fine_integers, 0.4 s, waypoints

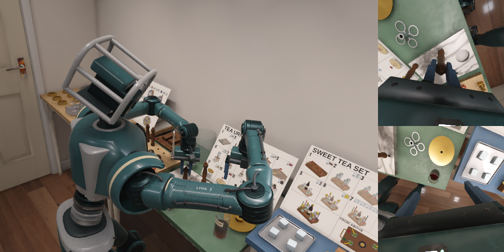R 439 -233 285, 0 1 -100, 67 -74 0, 110. L 372 45 155, 0 0 -100, -84 54 0, 23. Base. Camera -192 -808 907, 49 74 -45, 85 -52 7
43890,-23300,28531,-29280,-11290,-90,11000,37231,4537,15504,-15043,27570,62,2343,0,0,0

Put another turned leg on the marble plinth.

43912,-23291,28543,-29281,-11287,-88,11000,36869,4576,13171,-15040,27557,-61,0,2,-1,0
